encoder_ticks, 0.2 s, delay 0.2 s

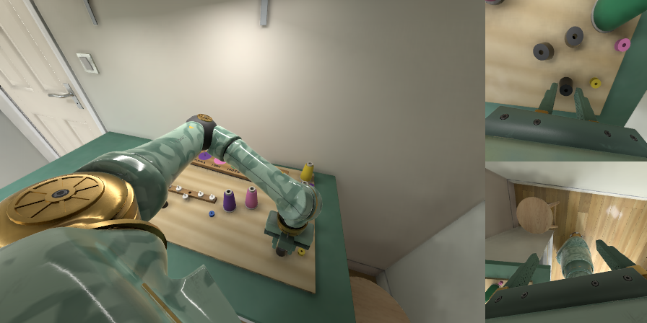R joints 105 74 -87 125 -124 119 -128, 388 -326 220, -1 0 -100, -65 -76 1, 110. L joints 88 42 -102 124 100 -94 139, 374 154 47, 0 1 -100, 43 -90 -1, 33. Torso joints 298. Base. Head 48 39. Camera 139 64 545, 52 58 -63, 74 -67 0
3247,2886,1058,3473,642,3407,589,110,3044,2525,883,3455,3187,976,3624,33,298,0,0,2048,2595,2493

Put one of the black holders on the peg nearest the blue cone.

3247,2886,1058,3472,642,3407,589,110,3032,2525,881,3450,3170,983,3619,33,298,0,0,2048,2593,2494
